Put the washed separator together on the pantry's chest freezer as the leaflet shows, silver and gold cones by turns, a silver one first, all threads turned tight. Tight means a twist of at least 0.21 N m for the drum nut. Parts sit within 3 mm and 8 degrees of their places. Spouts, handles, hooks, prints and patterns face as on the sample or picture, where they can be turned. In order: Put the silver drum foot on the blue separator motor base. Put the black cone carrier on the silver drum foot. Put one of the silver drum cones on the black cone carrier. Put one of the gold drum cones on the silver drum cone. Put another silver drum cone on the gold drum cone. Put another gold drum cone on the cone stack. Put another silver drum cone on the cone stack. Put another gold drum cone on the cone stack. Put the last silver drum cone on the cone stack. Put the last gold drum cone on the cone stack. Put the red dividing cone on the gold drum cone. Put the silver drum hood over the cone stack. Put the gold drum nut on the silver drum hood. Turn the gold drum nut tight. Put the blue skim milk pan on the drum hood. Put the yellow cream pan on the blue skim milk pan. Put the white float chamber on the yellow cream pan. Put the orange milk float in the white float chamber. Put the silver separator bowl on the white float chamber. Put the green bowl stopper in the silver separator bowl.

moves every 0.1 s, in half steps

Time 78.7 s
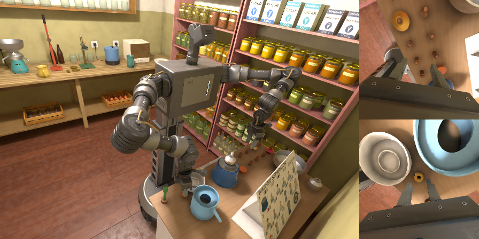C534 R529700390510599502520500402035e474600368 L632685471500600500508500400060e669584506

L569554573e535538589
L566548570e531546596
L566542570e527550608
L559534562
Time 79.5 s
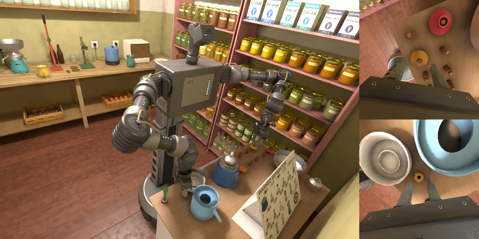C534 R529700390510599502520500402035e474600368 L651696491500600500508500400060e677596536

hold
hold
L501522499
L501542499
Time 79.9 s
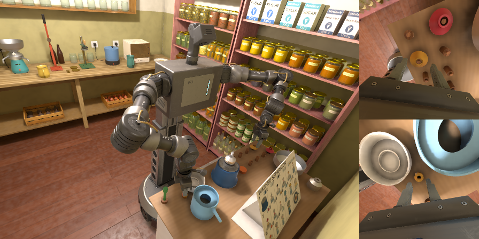C534 R529700391510599502520500402035e474600368 L651699491500600500508500400060e677597536

L500546500
L500536500
L500522500
hold
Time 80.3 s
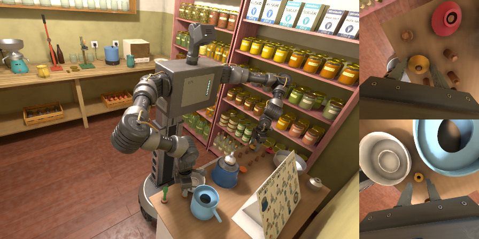C534 R529700390510599502520500402035e474600368 L651706490500600500508500400060e677602534

hold
L499498501500500500497
L500500500500500500496
L500500500500500500497
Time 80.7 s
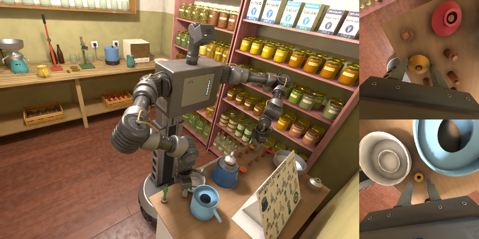C534 R529700390510599502520500402035e474600368 L651706491500600500508500400054e677602534

hold
L500500500500500500497
L500500500
L500496500
L500474500
L497450497
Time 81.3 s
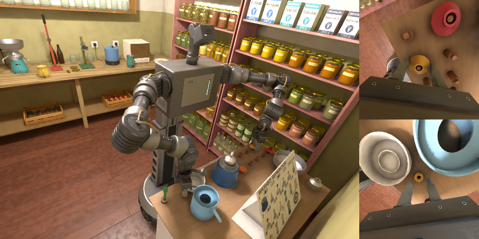C534 R529700390510599502520500402035e474600368 L651704491500600500508500400053e677601535

L484430485e498452489
L469422469
L454422452
L445428442
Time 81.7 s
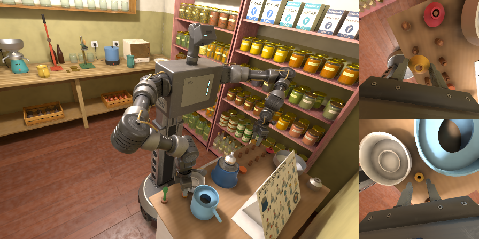C534 R529700391510599502520500402035e474600368 L646689485500600500508500400053e676591529

L439434436
L437438436
L435440435e466450412
L434444433e460448415
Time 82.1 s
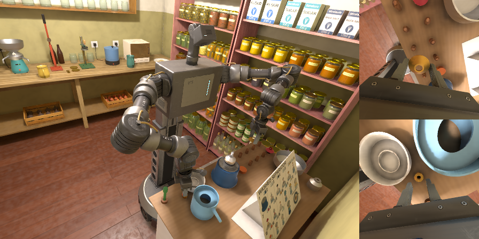C534 R529700390510599502520500402035e474600368 L633675472500600500508500400053e670581512

L431448430e453450416
L431452430
L431454427
L430458426
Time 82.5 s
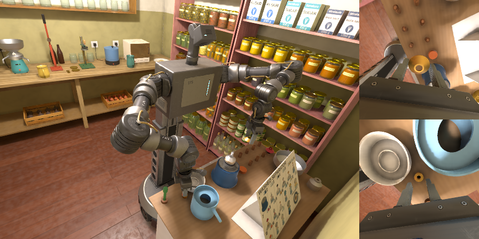C534 R529700390510599502520500402035e474600368 L619665457500600500508500400053e660572494

L429464424
L426468424
L426474424e433480432
L426482424e425484433
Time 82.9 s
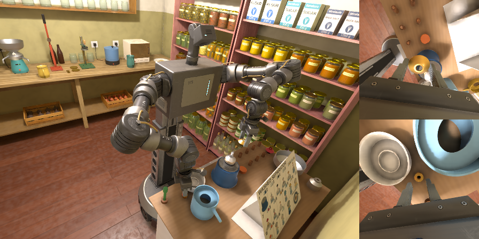C534 R529700390510599502520500402035e474600368 L603658441500600500508500400053e646567479

L428492427e428494436
L435502432e433506442
L450508448e447508456
L466512466
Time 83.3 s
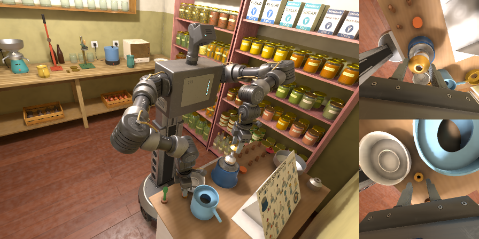C534 R529700390510599502520500402035e474600368 L590658427500600501508501400053e632567467

L484506482
hold
L501500501
hold
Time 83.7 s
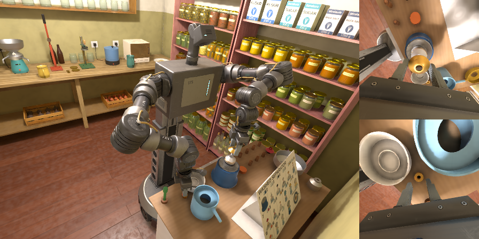C534 R529700390510599502520500402035e474600368 L588659425500600500508500400053e629568465

hold
L500506500
L500512500
L500524500
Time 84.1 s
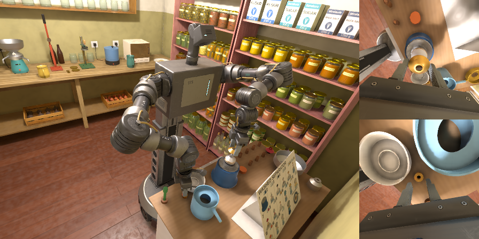C534 R529700390510599502520500402035e474600368 L588660425500600500508500400053e630569465

L500534500
L501544501
L500548500
L500542500
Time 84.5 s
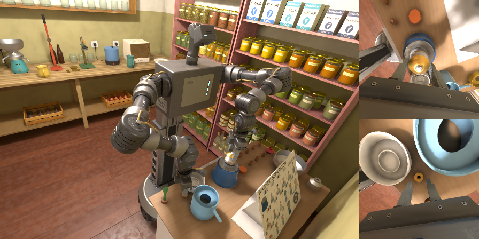C534 R529700390510599502520500402035e474600368 L588669425500600500508500400053e630575463

L500530500
L500516500
hold
hold
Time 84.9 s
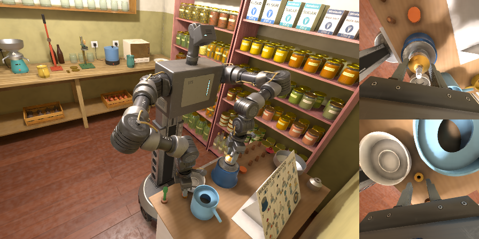C534 R529700390510599502520500402035e474600368 L588673425500600500508500400053e630578462

L501500501500500500507
hold
hold
hold
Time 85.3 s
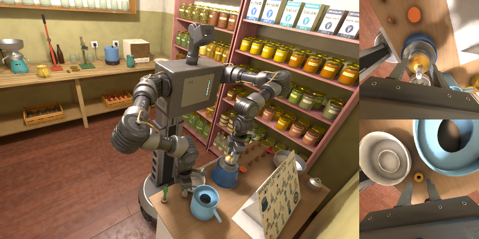C534 R529700390510599502520500402035e474600368 L588673425500600500508500400060e630578462

L499496501
L499476501
L503456503
L519448512
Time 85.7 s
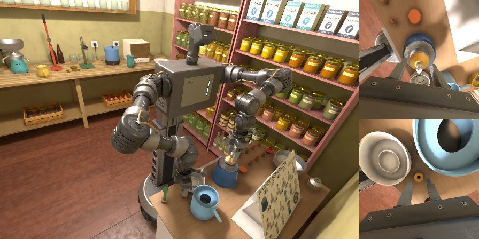C534 R529700390510599502520500402035e474600368 L588667426500600500508500400060e631575463

L540458529
L567480544e558476552
L585500558
L592516563
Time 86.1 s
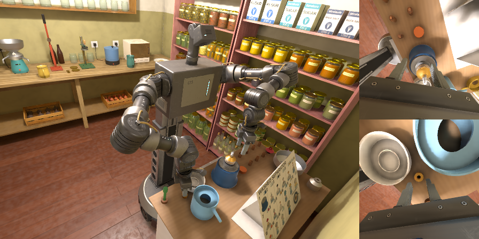C534 R529700390510599502520500402035e474600368 L603664435500600500508500400060e641571473

L590524561
L588530561
L588532561
L588534561e560520575
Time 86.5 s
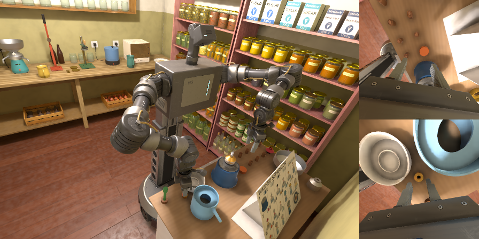C534 R529700390510599502520500402035e474600368 L621670448500600500508500400060e656575488

L588536561e554518578
L586536559
L586536559
L586536559
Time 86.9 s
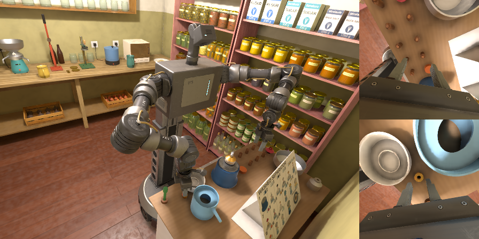C534 R529700390510599502520500402035e474600368 L639677460500600500508500400060e667580504

L586538559
L586540559e530524581
L586538557e525524578
L585538558e520526576
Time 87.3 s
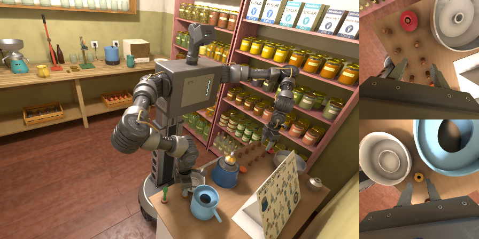C534 R529700390510599502520500402035e474600368 L657685472500600500508500400060e674586521

L585538558e518534576
L581538556e514538571
L575534550
L558524540
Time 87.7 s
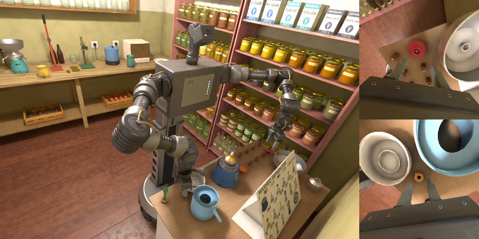C534 R530700391510599502520500402035e474600368 L674693483500600500508500400060e676593535

L540516526
L519508512
L507502505
hold
hold
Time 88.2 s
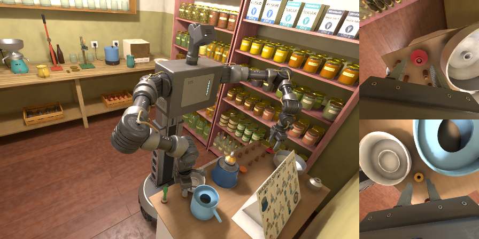C534 R529700390510599502520500402035e474600368 L677695486500600500508500400060e677595538

L500514500
L500528500e503532503
L501540501e503536500
L501544501
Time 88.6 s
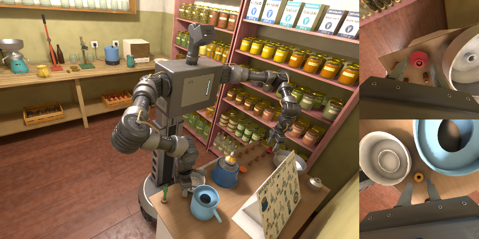C534 R529700390510599502520500402035e474600368 L677699486500600500508500400060e677599538

L500538500
L499526499
L500512500
L500504500
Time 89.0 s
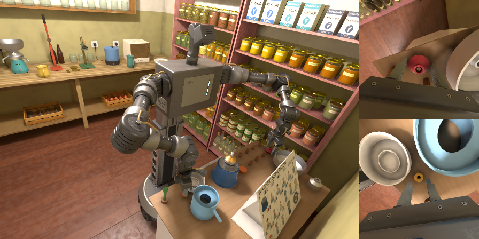C534 R529700390510599502520500402035e474600368 L677705486500600500508500400060e677602537

hold
L500500500500500500497
L500500500500500500496
hold
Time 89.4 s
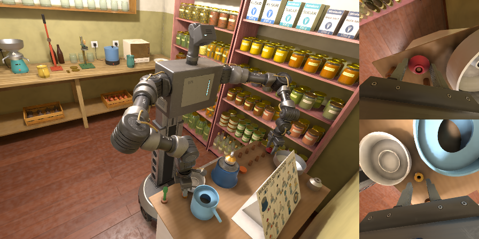C534 R529700390510599502520500402035e474600368 L678706486500600500508500400056e677602537

L500500500500500500497
hold
L500500500500500500497
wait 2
L499494501
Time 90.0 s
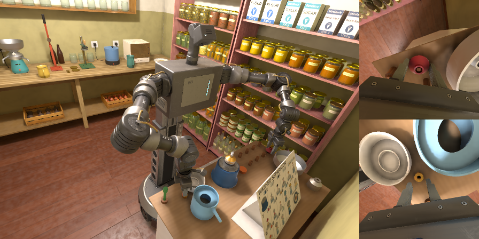C534 R529700390510599502520500402035e474600368 L678706486500600500508500400051e677603536

L500474500
L497450497
L479432486
L457426474
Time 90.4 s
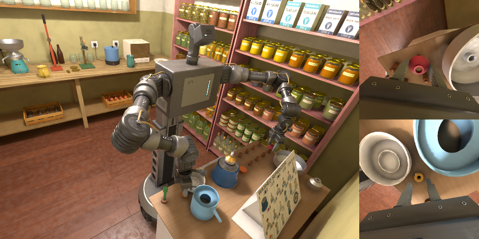C534 R530700391510599502520500402035e474600368 L676697485500600500508500400051e677598538

L438426459500500500500
L429430451e494458454
L422438447e491456443
L418442445e486456431
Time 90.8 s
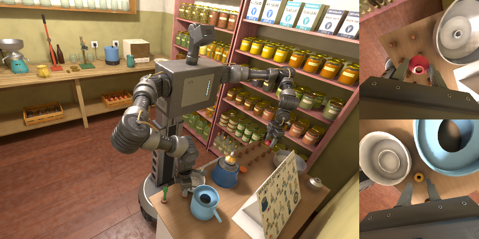C534 R529700390510599502520500402035e474600368 L662682475500600500508500400051e676590530

L418446445e478446422
L416448444e474446421
L415450442e471452424
L412454442e466460420
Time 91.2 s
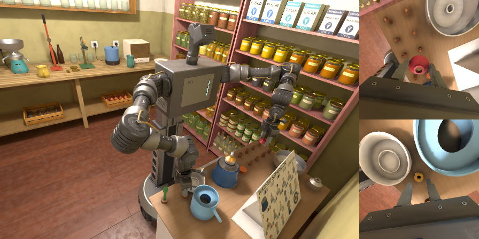C534 R529700390510599502520500402035e474600368 L645672464501600500508500400051e671580514

L411458440e454448417
L411460440e447450415
L412462442e447462421
L410466439e442468421
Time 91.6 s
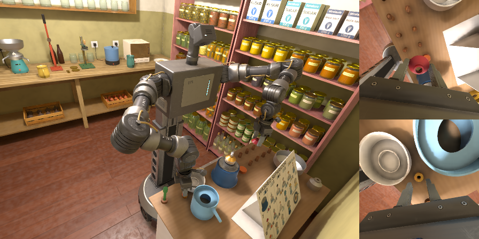C534 R529700390510599502520500402035e474600368 L626663451500600500508500400051e660570496

L410472439
L410474439
L408480437
L407486436
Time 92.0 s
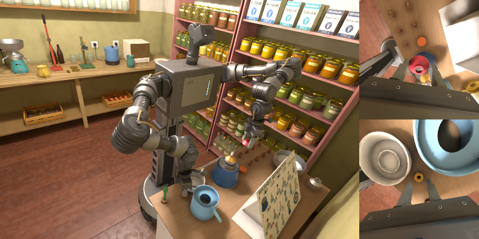C534 R529700390510599502520500402035e474600368 L607658439500600500508500400051e646566480

L410496439
L418504445e428504438
L437510457e441504453
L458510471
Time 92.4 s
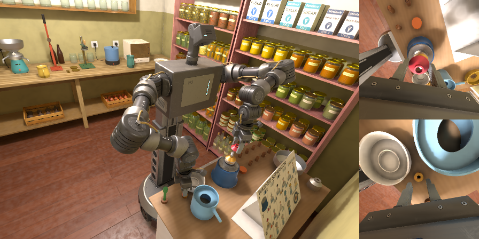C534 R529700390510599502520500402035e474600368 L590658427500600500508500400051e632567467

L479506486
hold
hold
hold
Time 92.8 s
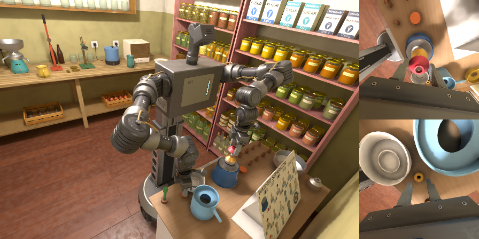C534 R529700390510599502520500402035e474600368 L588659425500600500508500400051e629567465

hold
L500506500
L501512499
L503522500
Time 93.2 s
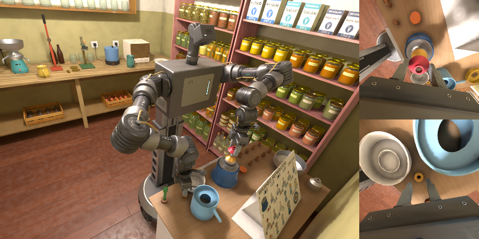C534 R529700390510599502520500402035e474600368 L588660425500600500508500400051e629568465

L503532500
L501542501
L500548500
L500542500
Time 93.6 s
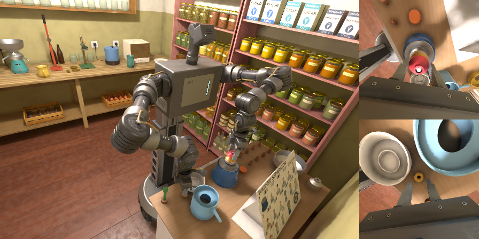C534 R529700390510599502520500402035e474600368 L588668425500600500508500400051e630574463

L500528500
L500514500
hold
hold
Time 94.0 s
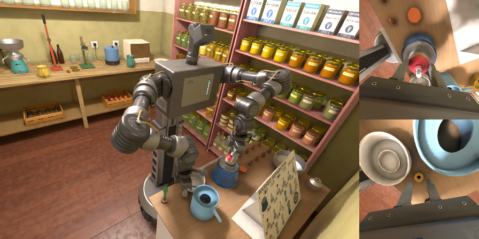C534 R529700390510599502520500402035e474600368 L588672425500600500508500400051e630577462

L500502500500500500508
hold
hold
hold
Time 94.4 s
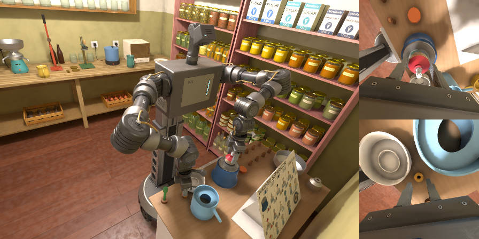C534 R529700390510599502520500402035e474600368 L588672425500600500508500400059e630577462

L500486500
L501464501
L514446506499494499513
L536442513497486497500
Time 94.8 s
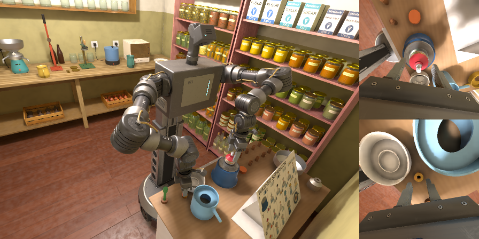C534 R529700390510599502520500402035e474600368 L589666425500600500509500400073e631573464

L566450522494476497500e546458550
L593470529490466495500
L610490532487456495500
L617504531486448496500
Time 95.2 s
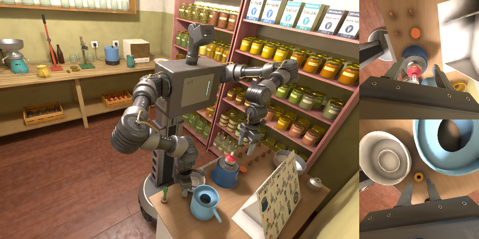C534 R529700390510599502520500402035e474600368 L606659430504600494532493405072e643568476

L615512528485444498500
L614516524483440499500
L611522521482440501500e563524575
L614528515479436503500
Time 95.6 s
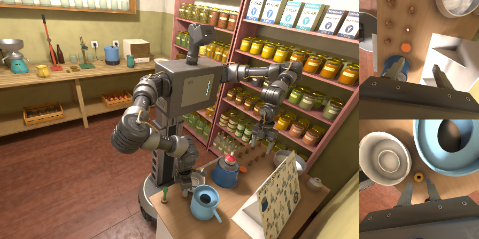C534 R529700390510599502520500402035e474600368 L630662436509598484567482428072e658572491

L613534508478436506500
L612538501477436507500
L611544494476438509500
L607546487475438512500
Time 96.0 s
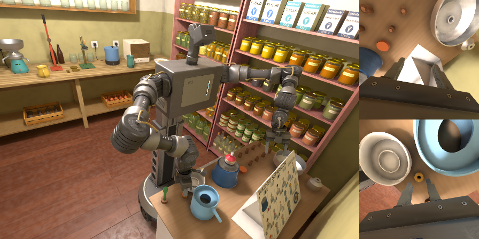C534 R529700390510599502520500402035e474600368 L653670436513596474593479469072e668583506

L606546480477442513500e524550541
L606542474477446513500
L607536475478450515500
L609530477479454516500
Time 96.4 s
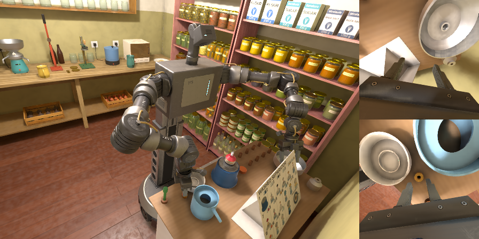C534 R529700390510599502520500402035e474600368 L675679432516592465599487511072e672593513

L613526479481462515500
L613524481484472512500
L610524484490482509500e495526480
L601526484
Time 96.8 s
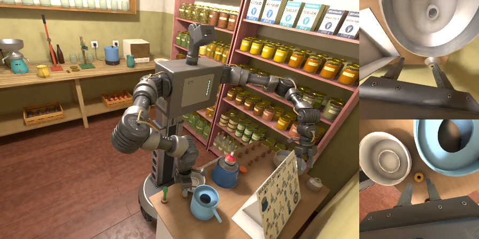C534 R529700391510599502520500402035e474600368 L699685429516590459594499534072e673601513

L584526486499500501500
L563522489
L537512490
L514504495499502499500
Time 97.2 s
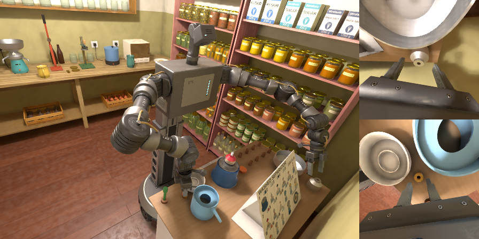C534 R529700390510599502520500402035e474600368 L713690427515590459594500534072e670606504

hold
L499498499
hold
hold
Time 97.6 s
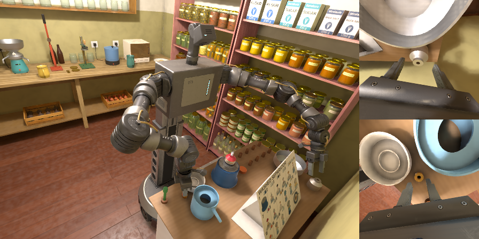C534 R529700391510599502520500402035e474600368 L714690427515590458594500533072e669606504

hold
hold
L502520493
L505540482
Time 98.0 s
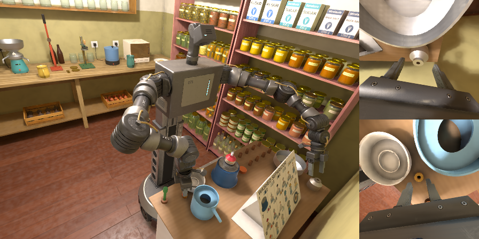C534 R529700391510599502520500402035e474600368 L714691426515590458594500533072e669607503

L507556475
L510558472
L508550476
L505536482500500500497
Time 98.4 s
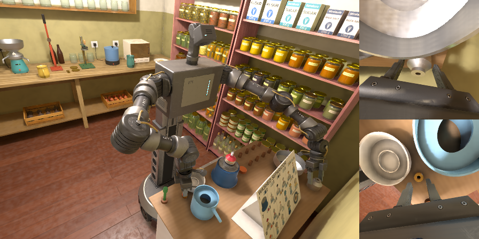C534 R529700390510599502520500402035e474600368 L715702421514590459594500533072e661618491

L503518492
hold
L501498501500500500497
hold
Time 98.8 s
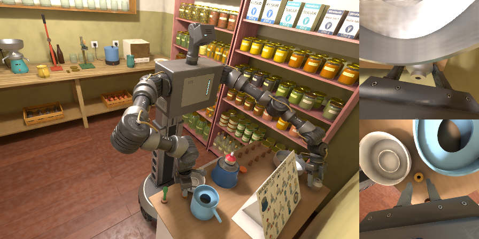C534 R529700390510599502520500402035e474600368 L716705420514590459594500533066e657622486

L500500500500500500497
hold
L500500500500500500497
hold
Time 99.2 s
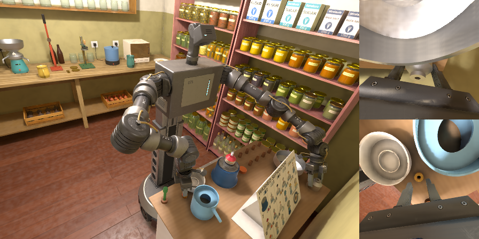C534 R529700390510599502520500402035e474600368 L716705420514590459594500533063e657622486

L500498500500500500497
L500496500
L500484500
L500464500
